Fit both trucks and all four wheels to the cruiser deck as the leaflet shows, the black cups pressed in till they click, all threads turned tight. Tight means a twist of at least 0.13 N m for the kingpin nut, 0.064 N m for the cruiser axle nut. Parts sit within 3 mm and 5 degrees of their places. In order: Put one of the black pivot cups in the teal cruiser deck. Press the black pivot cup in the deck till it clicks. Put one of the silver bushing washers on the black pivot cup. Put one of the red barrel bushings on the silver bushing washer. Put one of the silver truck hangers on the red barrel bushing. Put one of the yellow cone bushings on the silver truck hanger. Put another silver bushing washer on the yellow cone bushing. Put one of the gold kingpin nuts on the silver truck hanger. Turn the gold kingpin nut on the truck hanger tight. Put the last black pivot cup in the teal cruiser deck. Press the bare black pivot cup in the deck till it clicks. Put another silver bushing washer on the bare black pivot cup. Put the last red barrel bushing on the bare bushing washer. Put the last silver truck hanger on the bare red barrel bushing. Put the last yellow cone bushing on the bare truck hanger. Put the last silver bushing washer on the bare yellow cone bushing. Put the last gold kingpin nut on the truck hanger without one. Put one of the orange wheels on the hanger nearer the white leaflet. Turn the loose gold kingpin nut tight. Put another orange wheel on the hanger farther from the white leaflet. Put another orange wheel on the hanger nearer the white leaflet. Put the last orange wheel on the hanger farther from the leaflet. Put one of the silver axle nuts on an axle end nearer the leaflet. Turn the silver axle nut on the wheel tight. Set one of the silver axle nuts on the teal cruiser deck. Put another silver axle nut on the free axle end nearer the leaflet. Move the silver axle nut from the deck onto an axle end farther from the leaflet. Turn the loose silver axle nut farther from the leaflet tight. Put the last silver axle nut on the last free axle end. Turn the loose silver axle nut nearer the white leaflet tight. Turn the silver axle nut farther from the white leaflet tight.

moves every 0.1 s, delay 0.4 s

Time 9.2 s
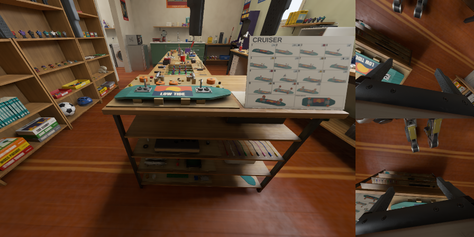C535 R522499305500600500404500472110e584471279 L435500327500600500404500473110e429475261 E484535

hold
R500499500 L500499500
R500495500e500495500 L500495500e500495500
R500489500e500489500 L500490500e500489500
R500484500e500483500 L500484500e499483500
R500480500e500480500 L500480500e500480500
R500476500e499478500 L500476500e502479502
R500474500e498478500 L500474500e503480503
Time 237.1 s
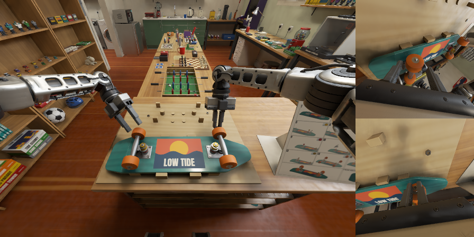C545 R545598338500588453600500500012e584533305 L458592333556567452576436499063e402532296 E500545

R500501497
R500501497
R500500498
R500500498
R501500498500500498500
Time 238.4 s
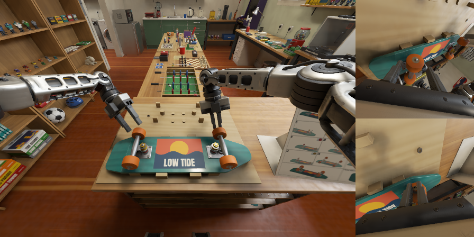C545 R545598336527584453595469501012e576531308 L458592333556567452576436499063e402532296 E500545

hold
hold
R501499502500500500510
R501499502500500500507
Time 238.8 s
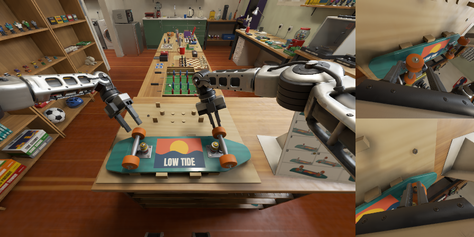C545 R545598337536581453592460501012e569532309 L458592333556567452576436499063e402533296 E500545

hold
hold
R498497502
R495491506
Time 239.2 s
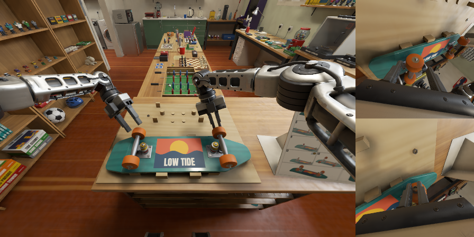C545 R546598337536581453592460501022e569532309 L458592333556567452576436499063e402533296 E500545

R495489506503500503505
R498492503508499508500
R501495499514498512500
R502496496518497515500
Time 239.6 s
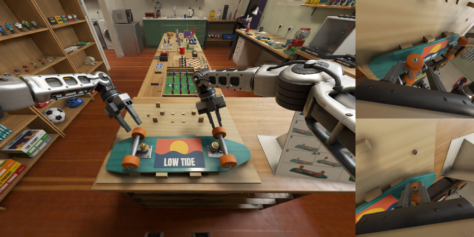C545 R545597338536581453592460501019e568532309 L458592333556567452576436499063e402532296 E500545

R502495495520496517500
R501495495520496518500
R501497495518497515500e542493476
R500498496513497511500
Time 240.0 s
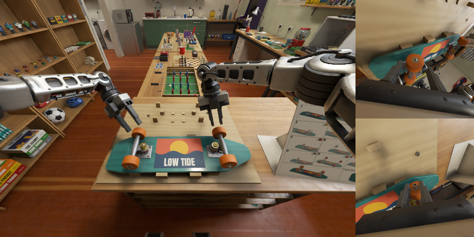C545 R544594339525591467596472498024e576527308 L458592333556567452576436499063e402533296 E500545

R500499497508498507500
hold
hold
hold
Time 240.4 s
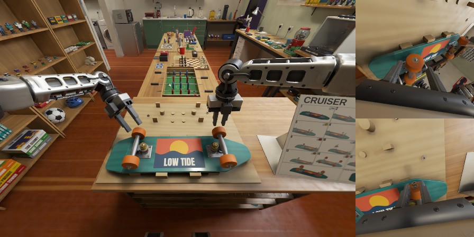C545 R545592337502600497600498499024e600522296 L458592333556567452576436499063e402532296 E500545

R502504500500500500476
R504507500500499500500
R504506500
R502504501
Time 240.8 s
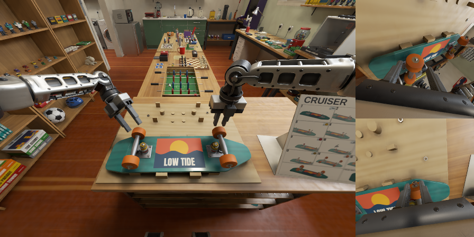C545 R545592336500600500600500499024e602522295 L458592333556567452576436499063e402532296 E500545

R500504501
R499506500
R495504500
R491502499
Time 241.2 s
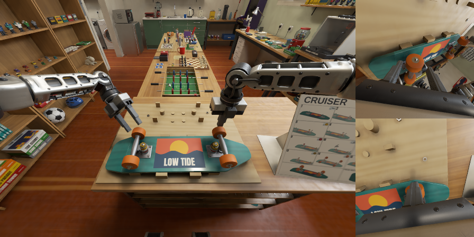C545 R546594337499600500600501500000e603523294 L458592333556567452576436499063e402532296 E500545

R488503499
R488503499
R493499500
R498497500
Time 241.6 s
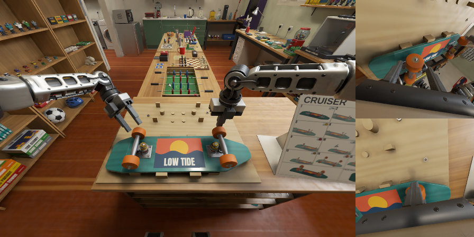C545 R545595337500600500600500500000e602524295 L458592333556567452576436499063e402532296 E500545

R508496500
R515499499
R512503500
R504506500
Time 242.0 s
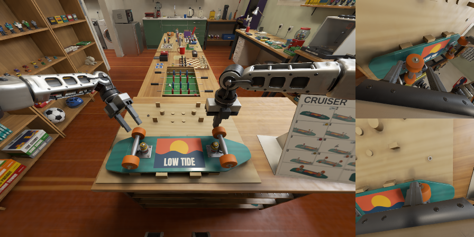C545 R542595337500600500600500500000e600523297 L458592333556567452576436499063e402532296 E500545

R496504500
R491502500
R487502500
R487503500
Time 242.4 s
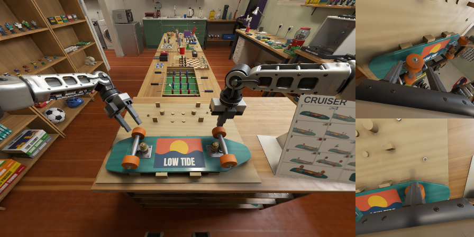C545 R546595337499600500600501500000e603524295 L458592333556567452576436499063e402532296 E500545

R493499500
R499497500
R509496500
R515499500
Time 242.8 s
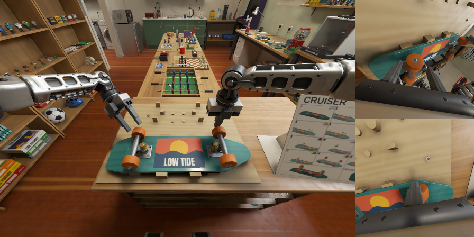C545 R543595337500600500600500500000e601524296 L458592333556567452576436499063e402532296 E500545

R511503500
R503506500
R496504500
R491502500
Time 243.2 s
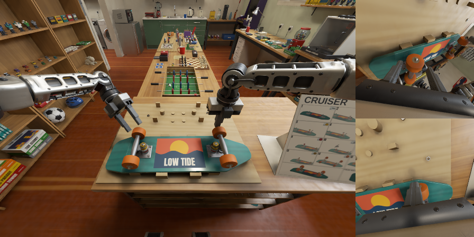C545 R544594337500600500600500500000e601524296 L458592333556567452576436499063e402532296 E500545

R488502500
R488503500
R493499500
R498497500e499494500
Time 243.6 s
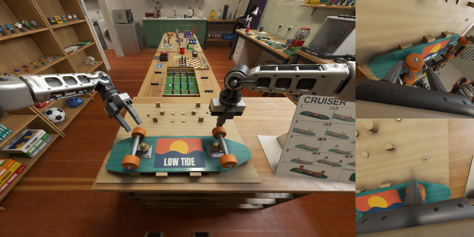C545 R545595337500600500600500500000e602524295 L458592333556567452576436499063e402532296 E500545

R508496500e505496496
R515499500e511499492
R512503500
R504505501
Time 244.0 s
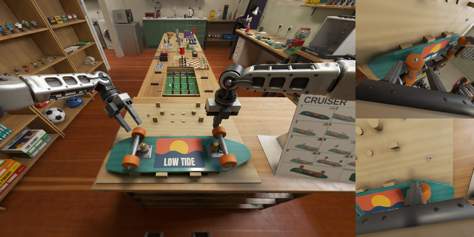C545 R542595336500600500600500500000e600524297 L458592333556567452576436499063e402532296 E500545

R495504500
R490503500
R488503500
R488503500
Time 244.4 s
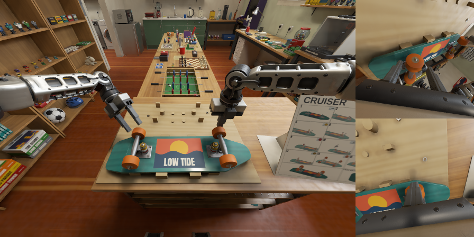C545 R546595336499600500600501500000e603523295 L458592333556567452576436499063e402532296 E500545

R493499500
R498497500
R508496501
R515499500
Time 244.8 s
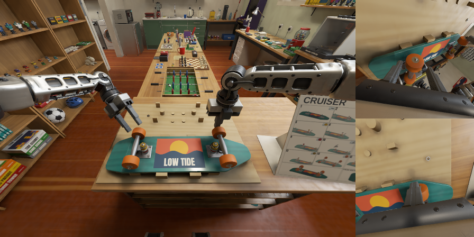C545 R543595337500600500600500500000e601524296 L458592333556567452576436499063e402533296 E500545

R512503500
R504506500
R495504500
R490502500
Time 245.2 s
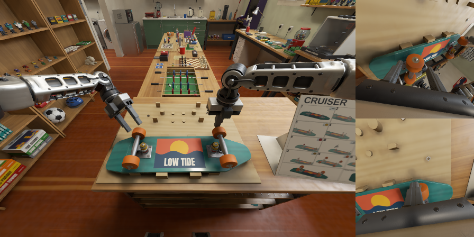C545 R545594337500600500600500500000e602524295 L458592333556567452576436499063e402532296 E500545

R488503500
R488503500
R493499500
R498496500500500501524
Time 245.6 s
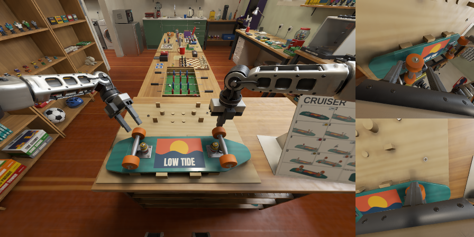C545 R545595337500600500600500500000e602524295 L458592333556567452576436499063e402532296 E500545

R505491500
R510489500
R508494500
hold
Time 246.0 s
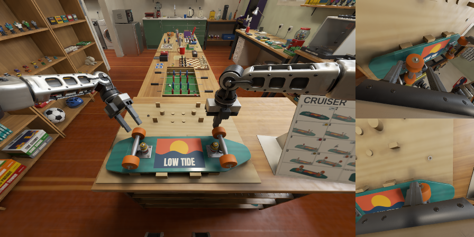C545 R542595336500600500600500500000e600524297 L458592333556567452576436499063e402532296 E500545

hold
hold
hold
hold
